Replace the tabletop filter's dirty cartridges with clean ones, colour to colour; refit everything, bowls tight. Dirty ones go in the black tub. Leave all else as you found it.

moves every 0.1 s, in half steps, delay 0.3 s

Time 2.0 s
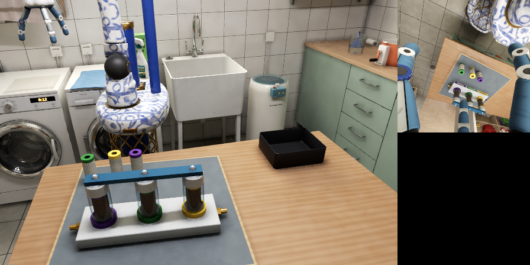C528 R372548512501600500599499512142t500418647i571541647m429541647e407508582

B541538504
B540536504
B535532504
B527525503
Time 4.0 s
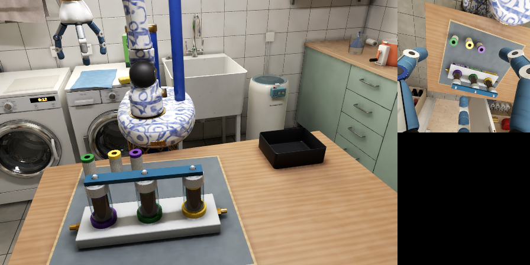C528 R415557471500600501599500486118t500432647i558533647m442533647e439508548

R573562401498556500500t500508500i490494500m510494500
R573562403496556500500t500508500i490494500m510494500
R571562403496556500500t500508500i490494500m510494500
R571562403498558498500t500508500i496498500m504497500
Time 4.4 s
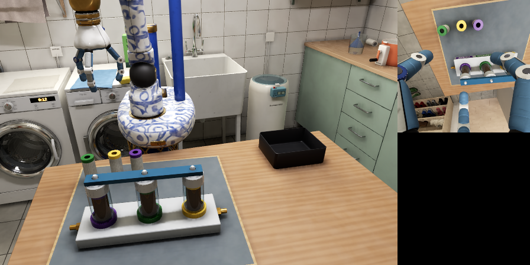C528 R430570451500600501585501447095t500440647i546526647m454527647e440509533

R571562401498558498500t500509500i495498500m504497500
R573562401496556500500t500511500
R571564407496554500500t500504499i492496498m508496498
R565568412498550500500t500518496i476486491m525486491
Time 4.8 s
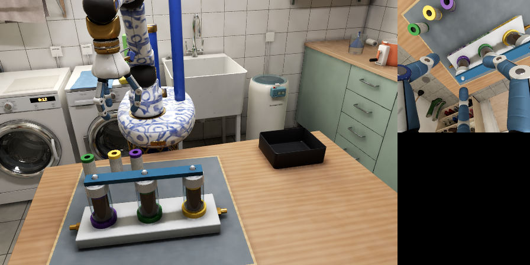C528 R446583431500600501556501417074t500450647i537521647m463521647e445516514

R549574431498538500500t500503500i501500500m500501500
R531580454498526500500t500500501
R516566479496514498500
R505550490
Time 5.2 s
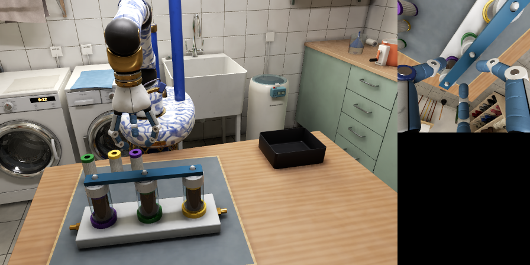C528 R460597412499600501522502403041t500465645i522513643m478512643e452529494

R500526498
Rm499500500
hold
hold
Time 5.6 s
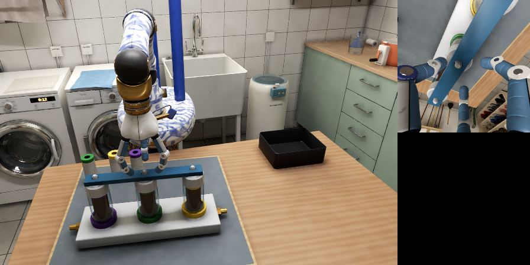C528 R463610408500600500513500401061t500461646i533519646m467520646e455536488

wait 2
R500502500
R498506500
R498510500
R498512500
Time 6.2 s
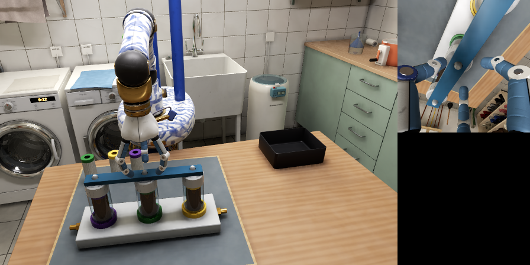C528 R463610408500600500514500401062t500461646i534519646m466519646e455536488

R498512500
R498512500500502500500
R500512500
R500512500
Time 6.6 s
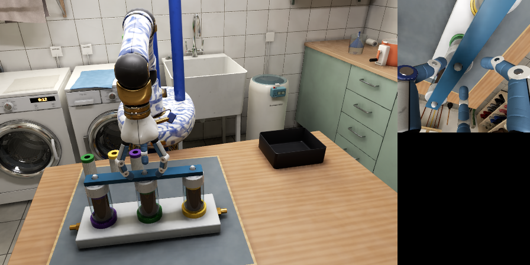C528 R463612407500600500514500401062t500461646i534519646m466519646e455536488

R500512500
R500510502
R500510502
R500510500
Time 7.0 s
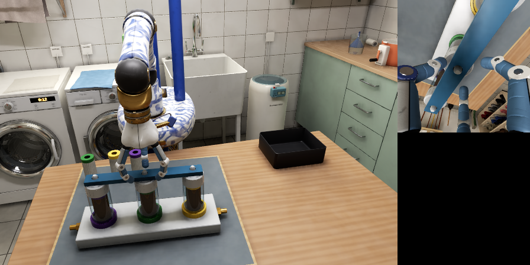C528 R462615407500600500513500401062t500461646i534519646m466519646e455536487

R500512500
R500512500
R500498500
hold
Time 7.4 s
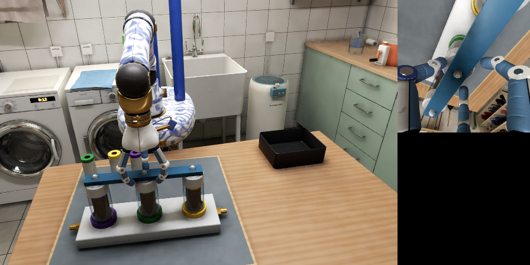C528 R462617408500600500513500401062t500461646i534519646m466519646e455537487

hold
hold
hold
hold
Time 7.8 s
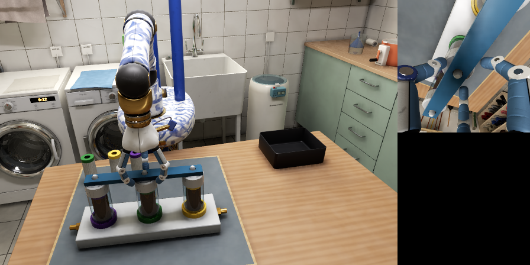C528 R462617408500600500513500401062t500461646i534519646m466519646e455537487

Rt500505500i496497500m505497500
Rt500511500i491495500m509495500
Rt500512500i490494500m510494500
Rt500502499i498499499m502499499
R498502496t500504498i497498498m503498498
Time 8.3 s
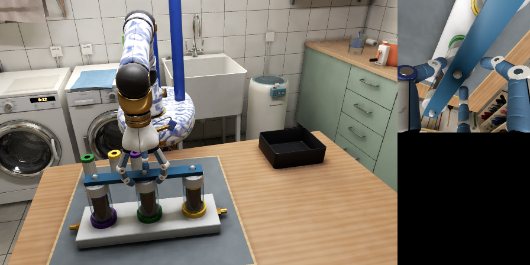C528 R462617408500600500513500401060t500462646i533519646m467519646e455537487

Rt500509496i493496496m507495496
Rt500511496i491495496m509495496
hold
Rm505496498
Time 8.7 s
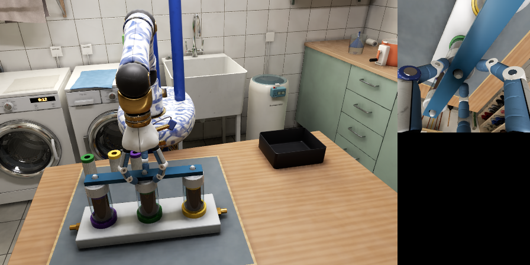C528 R462617408500600500513500401047t500465647i526515646m474515646e455537487

Ri497497499m503496499
hold
hold
hold
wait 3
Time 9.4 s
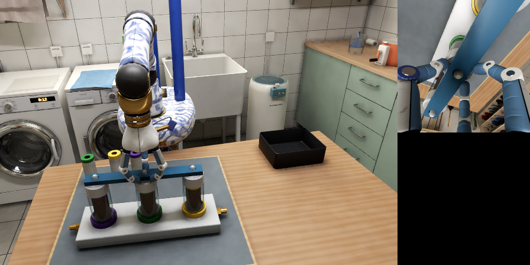C528 R462617408500600500512500401039t500465646i520513643m480514644e455537487

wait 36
R500490498
R500472498
R500452500t500510497i499497499m502497499
R497442508t500511498i495494498m506494498
R494446532
R489464573t500511497i494494498
R486496603
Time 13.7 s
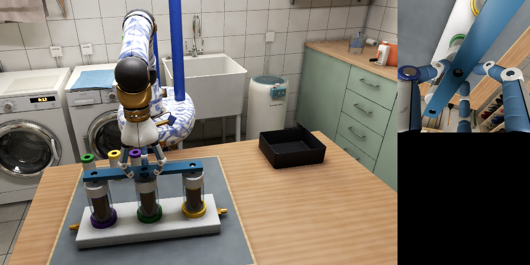C528 R462612408500600500513500401037t500468645i519514643m481514644e455536488

R488536611
R489572599
R490596583
R492612562
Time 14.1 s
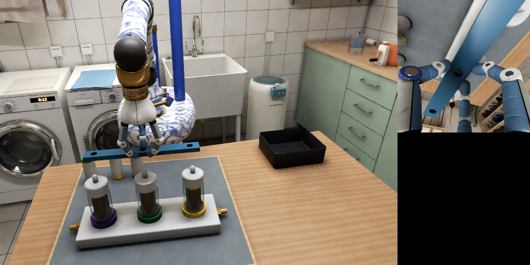C528 R460605421500600499513499401036t500468646i518514644m482514644e453524501

R495624536
R499628514
R500626504
R500608502
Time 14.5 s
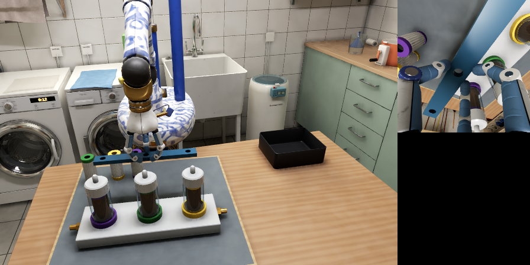C528 R458624439500600499513499401035t500468646i518514644m482514644e452519509

R500582500
R500554498
R500532500
R500516500
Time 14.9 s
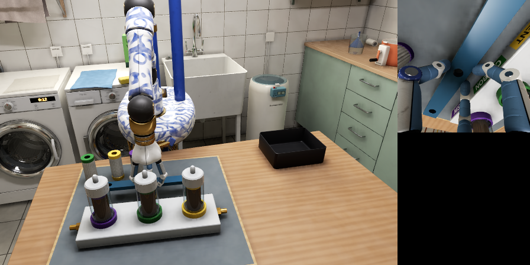C528 R458650441500600500512500401035t500468646i517514644m482514644e454527497

hold
hold
R500502500t500508498i497495498m503495498
R498496500t500503499i499498499m501498499
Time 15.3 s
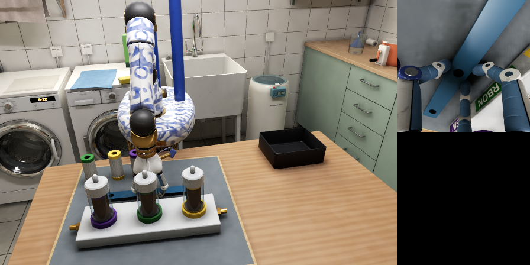C528 R458658441500600500512500401035t500469646i517514644m482514644e455531492

R498478500t500499500i501500500m499500500
R498454500t500499500i501501500m499501500
R500428502t500499500i502501500m498501500
R500412502500502500500t500498500i502501500m498501500
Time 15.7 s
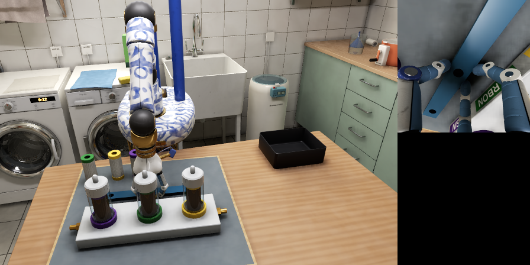C528 R457658441500600500512500401036t500468646i518514644m482514644e455531492

R504400498500512500500t500494500i509504501m491504501
R511392493502526500500t500489500i515506502m485506502
R521386483502550500500t500488500i517507502m483507502
R530386476502574500500t500493500
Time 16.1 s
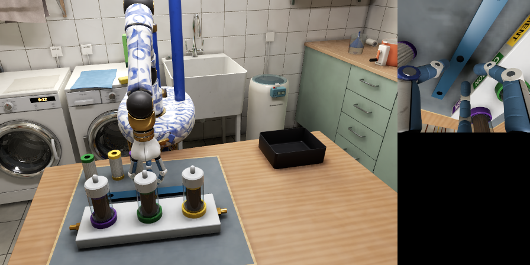C528 R458642441500600499511499401041t500465646i520516644m480516644e453525500

R536402473500590500500i507502501m493503501
R540424469500598500500
R543446467500602500500i502500500m498500500
R543462467500604500500
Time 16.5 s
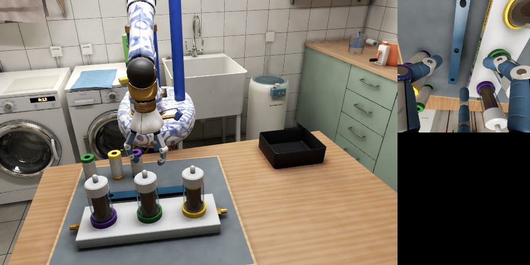C528 R462619437500600500470500405073t500454646i537523646m463523646e454519509

R542474469500602500500
R542482469500602500500i501500500
R543490467500602500500e544530477
R541496467500602500500e546532477
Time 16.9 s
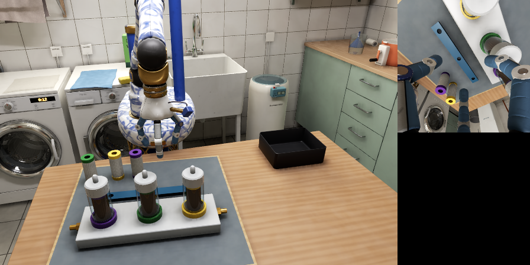C528 R471608431500600500413500450076t500454646i539523646m460523647e460521509

R542496469498602500500
R540494469498602500500
R540494469498602500500
R540494469500600498500
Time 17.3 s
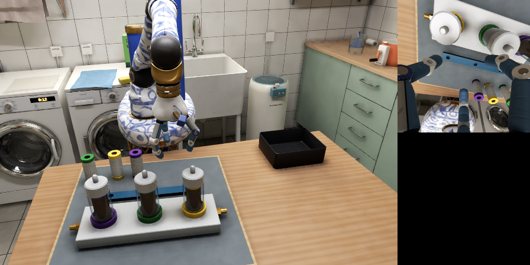C528 R480606424499600501402499522076t500454646i540523646m460523647e469527504

R538496471500596498500
R534502472498584500500
R523518482498556500500
R513530493500528500500
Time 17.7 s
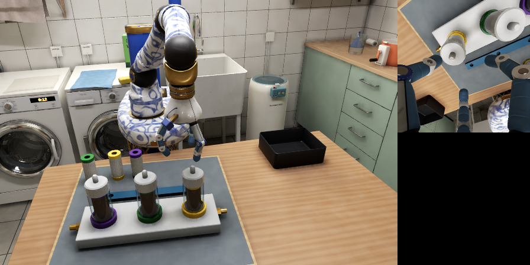C528 R489604417500600500442500582076t500454646i540523646m460523647e477535498

R502522498500510500500
hold
R500500500
hold
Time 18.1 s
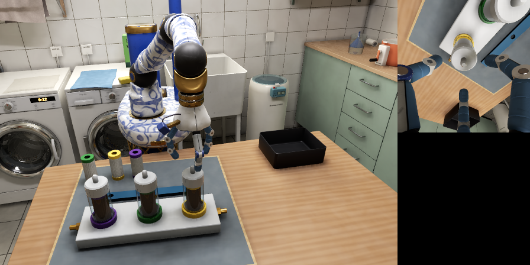C528 R493608414499600500474499597076t500454646i540523646m460523647e480541494

R500504500t500503500i498499500m502499500
R498518498500496500500i496498500m504498500
R498534496500492498500t500507500i491495499m509495499
R496546496500492498500t500501500i499499500m502499500
R498552498500494500500i501501500m499501500
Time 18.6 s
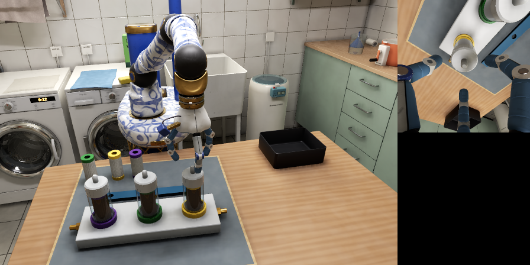C528 R493609414499600500475500597075t500454646i539522646m460523647e481541494

R500548500500496500500i503502501
R500536500
R498518500
hold
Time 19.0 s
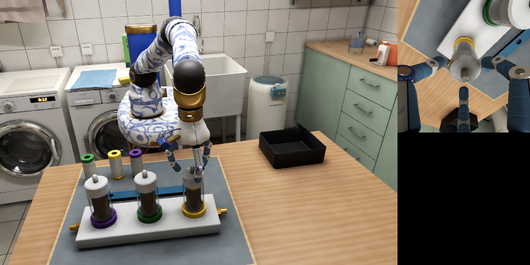C528 R492618413500600500470500595067t500458646i535520646m465520646e481543493

hold
hold
R500500500
hold
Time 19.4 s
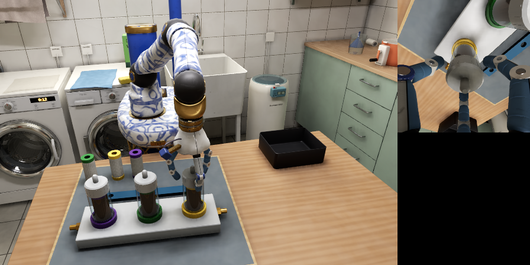C528 R492623413500600500469500595070t500457646i537521647m463521646e482544492

Rt500505501i495497500m504497501
Rt500511501i490494500m509494501
Rt500512500i489494500m510494500
Rt500504499i495497499m505497499
Rt500511496i483491493m517491493
Rt500523490i468482483m532482483
Rt500531485i459477474m540477474
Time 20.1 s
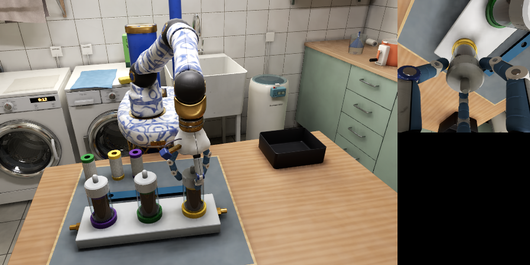C528 R492623413500600500469500595054t500466647i531518647m469518647e482544493

hold
Rt500529486
Rm540478475
hold
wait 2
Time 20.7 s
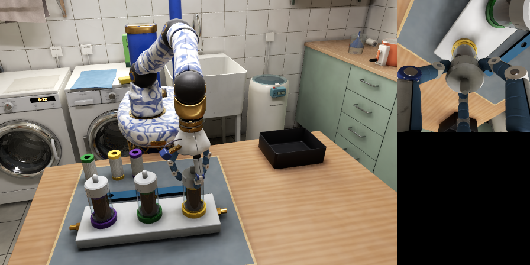C528 R492623413500600500469500595050t500469645i530517646m470516646e482545492

R500496500
R500494500
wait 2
R500494500498470500500
R500494500498436500500
R502494502500408500500m542481474
R504494502500392500500
R502492502500384500500
R502492504500384500500
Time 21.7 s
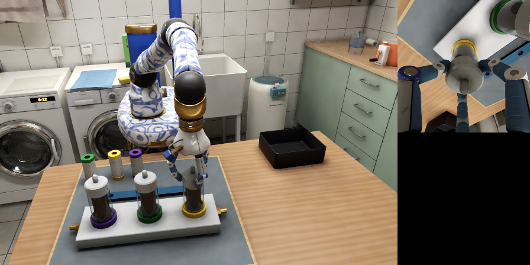C528 R492623413500600500450500586050t500469645i527519646m468514646e481544492

R500492504500384500500
R500492504500384500500
R500492504500384500500
R498492504500384500500
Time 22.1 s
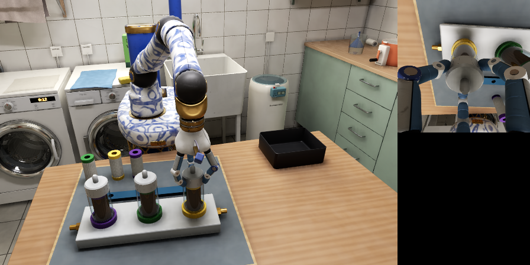C528 R493623414499600500403499523050t500469645i529517646m470516646e477542491

R496492504500384500500i462477474m542481474
R496492502500384500500
R496492502500386500500
R496492502500386500500
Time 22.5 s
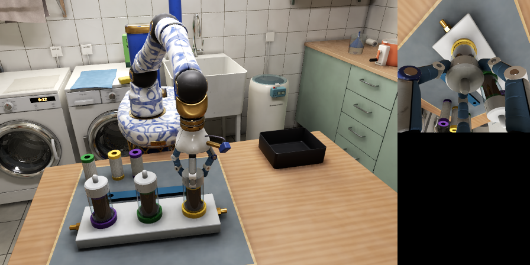C528 R493623414499600500418499442050t500469645i529517646m470516646e473540491

R494492500500384500500
R494492500500384500500
R494492500500384502500i460479474
R494492498500384502500
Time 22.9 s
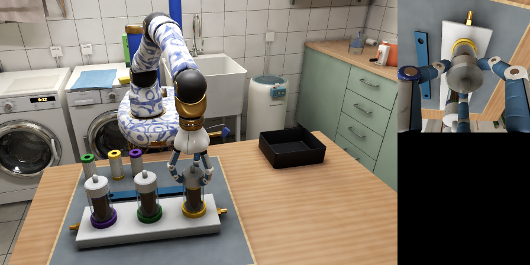C528 R493623414500600500488500401050t500469645i530516646m471516646e468538490

R494492498500384502500
R494492498500386500500
R496492498500386502500
R496492498500384502500
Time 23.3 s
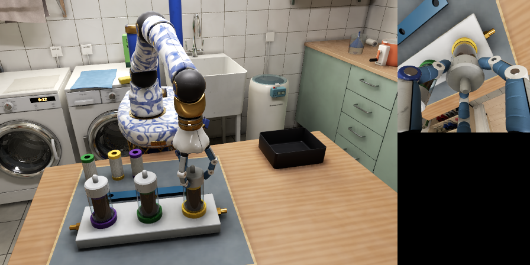C528 R492623414500600499567500426050t500469645i531516646m472517646e463538488

R496492498500384502500t500528487i458480474m539479475
R496492496500386502500
R496492496500386502500
R496492498500384502500
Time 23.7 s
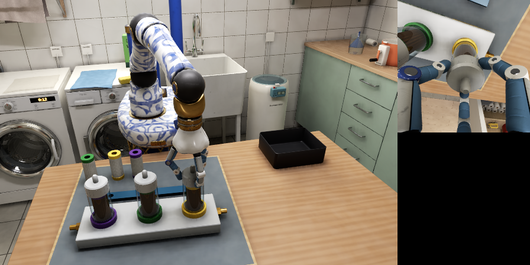C528 R492623414500600500600500501050t500470645i531516646m472518646e458539486

R496492498500384500500
R496492498500384500500
R498492498500384502500
R498492498498388502500
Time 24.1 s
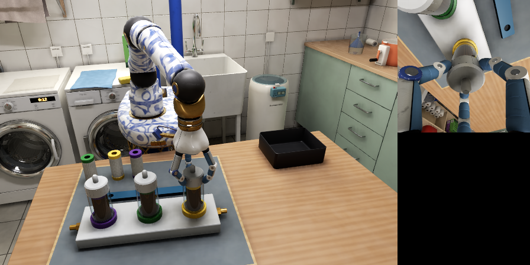C528 R492623414500600500566500575050t500470645i530518646m471518646e454541483

R496492500498402502500
R496492500500422500500
R496494500500454500500
Rt500526487i461477474m542481474
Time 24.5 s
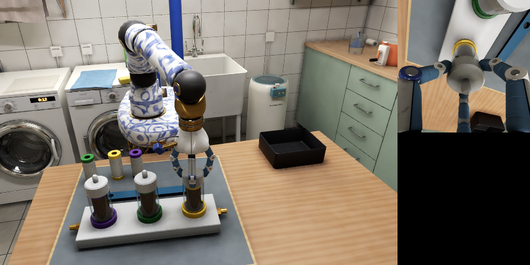C528 R493623413500600500488500599050t500471645i529519646m470518646e451543481

hold
hold
R496494500500504500500t500514495i478487491m524489491
R500496500500506500500t500501500i499500500m500499500
